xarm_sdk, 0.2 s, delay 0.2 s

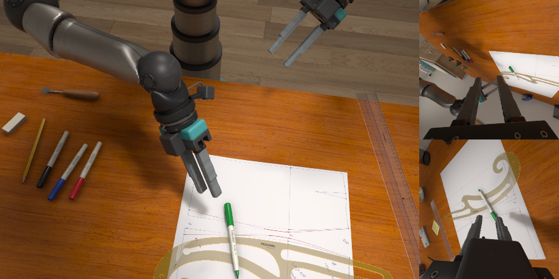R 490 -309 116, 56 2 -83, -79 -27 -54, 27. L 366 -40 196, 2 -80 -59, 79 38 -49, 31. Camera 762 -512 775, -45 34 -83, 58 81 1
right.set_servo_cartesian([490.3, -309.3, 115.8, -146.7, -8.0, -76.4])
right.set_gripper_position(290)
left.set_servo_cartesian([366.5, -40.2, 195.5, -140.6, 39.8, 143.5])
left.set_gripper_position(325)

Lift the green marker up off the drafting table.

right.set_servo_cartesian([531.8, -291.6, 82.3, -169.3, -27.8, -42.3])
left.set_servo_cartesian([374.1, -78.0, 182.4, -183.2, 47.0, 87.7])
